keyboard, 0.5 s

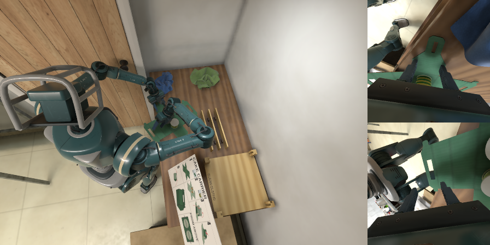R -120 1064 446, -48 79 -38, 62 62 48, 58. L -123 1162 641, 26 90 -34, 79 0 61, 56. Base. Camera 1179, 4 91 41, 100 -4 0

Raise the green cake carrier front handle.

R> a8 f18 s20 i13 l16 z38
